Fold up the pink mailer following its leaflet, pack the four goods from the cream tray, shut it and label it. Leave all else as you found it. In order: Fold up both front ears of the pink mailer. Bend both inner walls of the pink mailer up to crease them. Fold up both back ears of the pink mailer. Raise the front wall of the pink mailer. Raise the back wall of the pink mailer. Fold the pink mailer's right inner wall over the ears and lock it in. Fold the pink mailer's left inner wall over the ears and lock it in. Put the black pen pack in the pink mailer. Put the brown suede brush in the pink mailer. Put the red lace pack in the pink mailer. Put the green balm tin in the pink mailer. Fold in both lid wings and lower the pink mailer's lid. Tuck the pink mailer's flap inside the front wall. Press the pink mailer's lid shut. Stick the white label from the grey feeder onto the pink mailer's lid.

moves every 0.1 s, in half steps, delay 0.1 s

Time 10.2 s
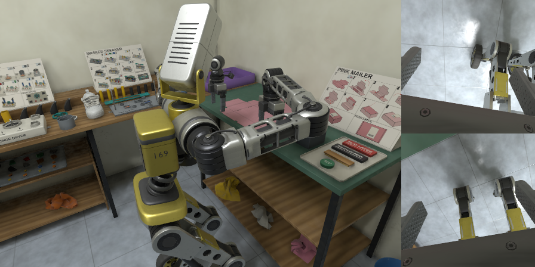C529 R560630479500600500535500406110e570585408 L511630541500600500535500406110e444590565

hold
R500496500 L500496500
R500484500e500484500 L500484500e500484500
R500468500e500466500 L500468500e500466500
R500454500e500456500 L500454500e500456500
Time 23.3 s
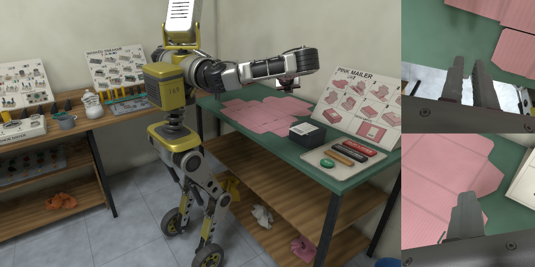C529 R607625562541568561589484458000e581560462 L514652619500600500551500414013e453565640

R451554448481530538500 L514516497
R482518483492510514500
hold
hold
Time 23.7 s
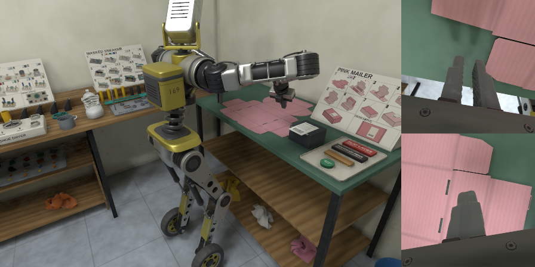C529 R596638550529586541579503438000e581562461 L517656619500600500550500414013e457567639

hold
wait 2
R502498502
hold
hold
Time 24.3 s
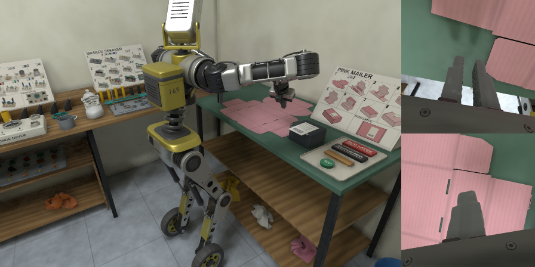C529 R597638550529586541579503439000e581562461 L517656619500600500550500414013e457567639

hold
R454532454482522524500 L508514498500502500495
R411560407462544548500 L515526495500502500487
R391556387453548552500 L513526493
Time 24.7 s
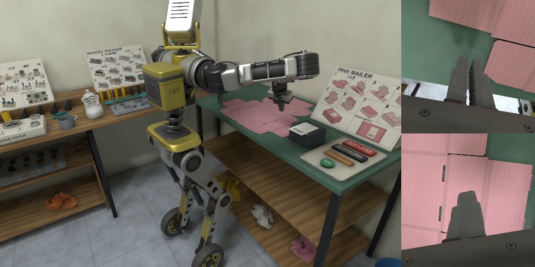C529 R590642544522593530571506430000e581562461 L518658618500600500550500413000e458567639

R394546392452542546500 L507518497
R430560432467526529500 L504514497
R473580479 L504514497
R494572499 L502516498
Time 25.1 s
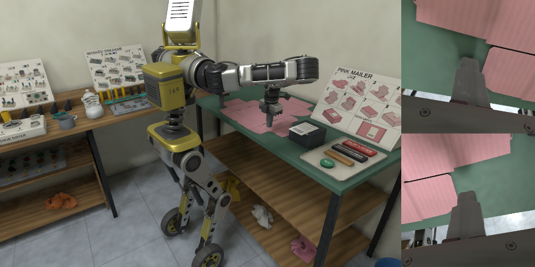C529 R572655526500600500550500413000e582566462 L520662617500600500550500413000e462570638

R497548505500500500500 L502514498
R497522505 L500508498
R498508502
L500502500
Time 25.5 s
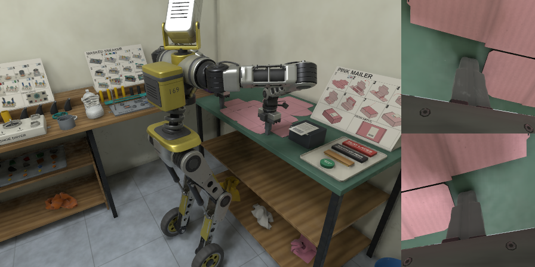C529 R572664527500600500550500413000e583572466 L520664617500600500550500413000e463571638

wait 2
R502506500 L500506500
R502510500e501512496 L500510500
Re499514496
hold
L500510500500500500500
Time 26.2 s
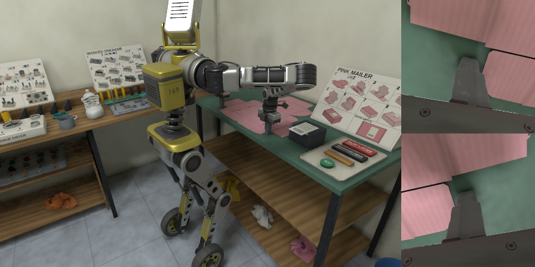C529 R572664527500600500550500413000e583573465 L520664617500600500550500413000e463571638

hold
hold
R499506506 L505506493
R497502515 L510502488
R494502522 L513502485
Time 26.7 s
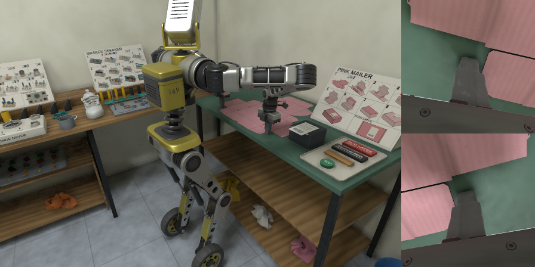C529 R572664527500600500550500413000e583573466 L521664617500600500550500413000e463572638

R493502518 L508502490
R494498511
R496494509
R494478509
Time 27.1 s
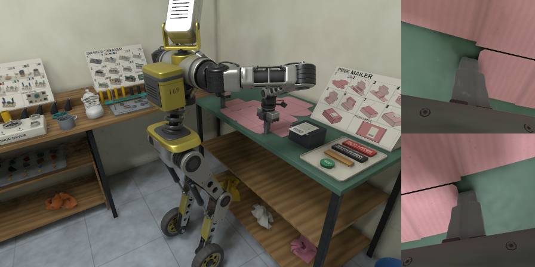C529 R571664529501600499549499413000e583573469 L522664615500600501550501413000e465572638

R492464512
R489456518
R487454525
R481456536
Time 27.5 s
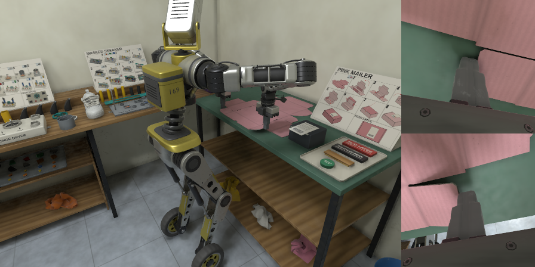C529 R570656531501600499549498413000e583570468 L522664615500600501550501413000e465572638

R474462546
R468476557e502484553
R465494564
R467508559 L503502495
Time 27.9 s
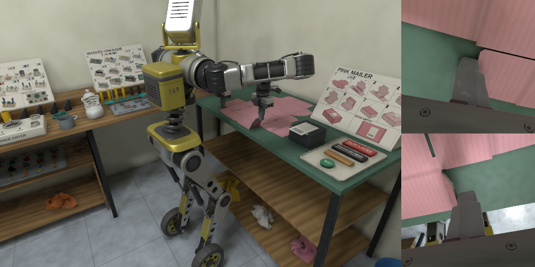C529 R564649541500600499550499413000e583566475 L522664615500600501550501413000e465571638

R470516555
R473526548
R477534541
R483540530
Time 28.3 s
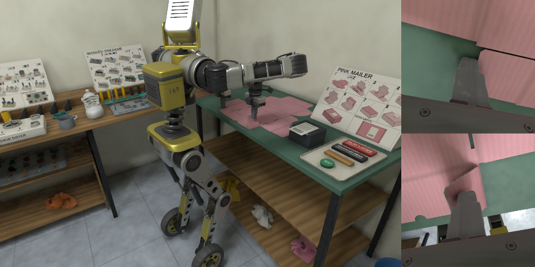C529 R558653552500600500550500413000e583569489 L522664615500600500550500413000e465571638

R488542521
R494540511
R497534507e496516513
R500518502e498504509 L503502493
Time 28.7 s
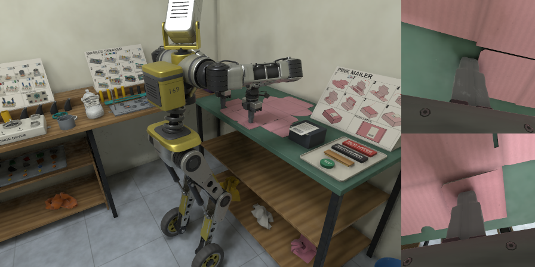C529 R556662556500600500550500413000e581575496 L522664615500600500550500413000e465571638

L506502491
L506498489
L506494489
L506480489
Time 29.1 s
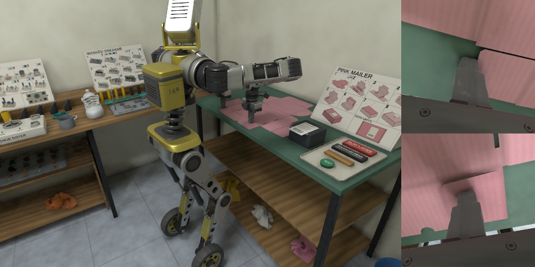C529 R556662556500600500550500413000e581575497 L522664615500600501550501413000e465572637

L508466486
L512456479e504474497
L515454475
L521458463
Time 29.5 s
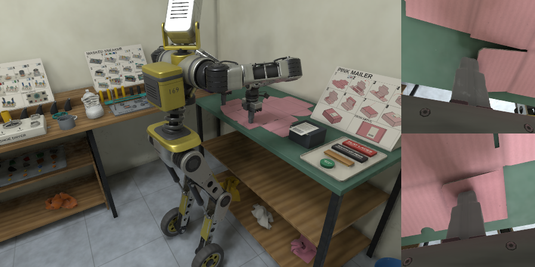C529 R556662556500600500550500413000e581575497 L523656613499600501550501413000e465568637

L526464454
L532478443
L537496436
L535510440e556502475
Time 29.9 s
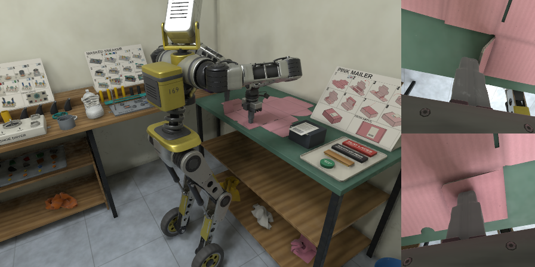C529 R556662556500600500550500413000e581575497 L528649603500600501550501413000e470564635

L533514447
L530526454
L525536461
L519542470
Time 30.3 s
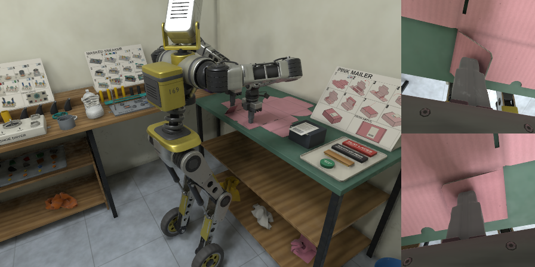C529 R556662556500600500550500413000e581575497 L535653592500600500550500413000e481566630

L512544479
L508540488
R496514501 L501534496
R480514500 L482520499
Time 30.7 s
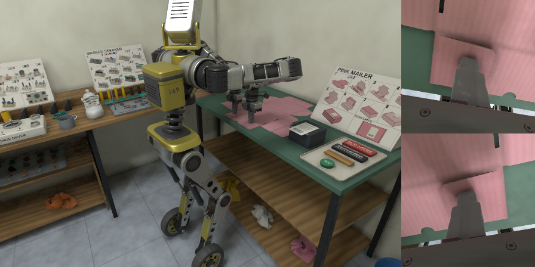C529 R556662556500600500550500413000e581574497 L537662588500600500550500413000e487572626

R461514499 L461516499
R447516498 L447516498e478496514
R445516498 L443516499e478494514
R444516496 L444516496
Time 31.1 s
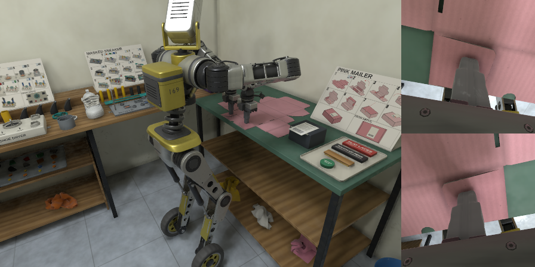C529 R548662556501600501549500413000e580575499 L530662588502600500550500413000e484571629

R448516496 L448516496
R465514497 L465514497
hold
hold
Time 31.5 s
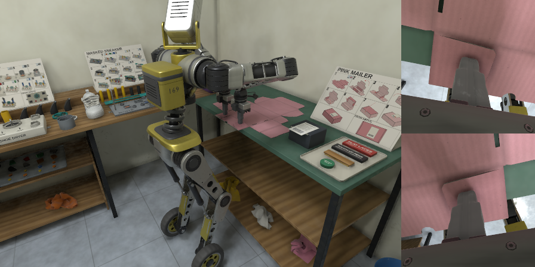C529 R541662556501600501549500413000e579575503 L523662587502600500550499413000e479570631

R502478479 L481476516
R516442458498500502500 L470442536
R533430441 L470430557500502500500
R546446430e517456407 L467446574
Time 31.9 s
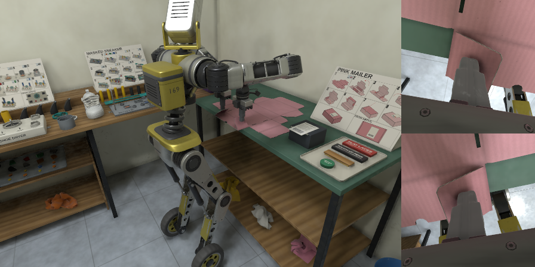C529 R544654550501600500549500413000e581572498 L519654592501600500549500413000e473566634

R568474432e511472398 L477474594e424482519
R587496436e505490397 L492498607e441496513
R598512440e499500409 L504512613
R604520445 L508520615e469528508
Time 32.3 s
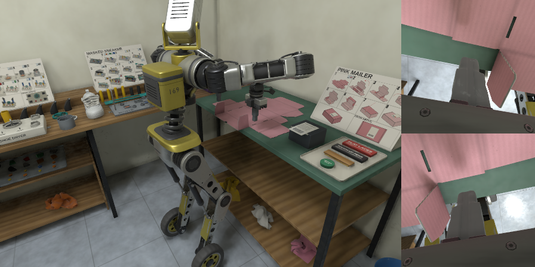C529 R560649535500600500549500413000e583566476 L515649614500600500549499413000e457562639

R604522447 L510524616e477534507
R602524448 L510524614
R597528455 L512528606
R587536463 L514534591
